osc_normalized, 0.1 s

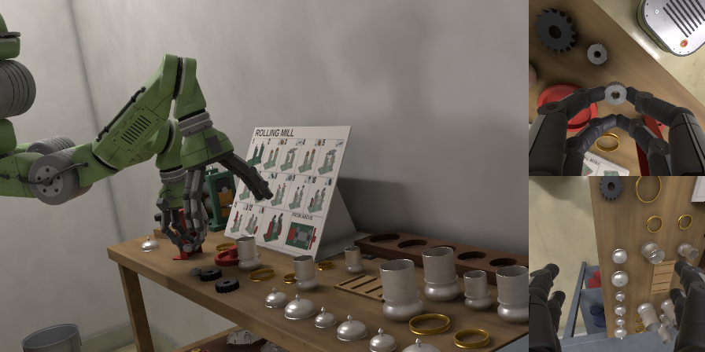R 380 -500 183, 14 -15 -98, 99 1 14, 126, tips 18 -74 147, 18 74 147, -18 74 147, -18 -74 147. L 420 -180 61, 8 7 -99, -62 78 0, 16, tips 18 14 145, 18 -18 145, -18 -5 145, -18 4 145. Base. Camera -134 -1593 430, 47 87 -16, 85 -50 -17

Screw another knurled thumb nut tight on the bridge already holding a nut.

[0.000, 0.000, 0.000, 0.000, 0.000, 0.000, -1.00, 0.000, 0.000, 0.000, 0.000, 0.000, 0.000, 0.000, 0.000, 0.000, 0.000, 0.000, 0.000, 0.000, -0.001, 0.071, 0.000, 0.000, 0.000, 0.97, 0.000, 0.000, 0.000, 0.000, 0.000, 0.000, 0.000, 0.000, 0.000, 0.000, 0.000, 0.000, 0.000, 0.000, 0.000]
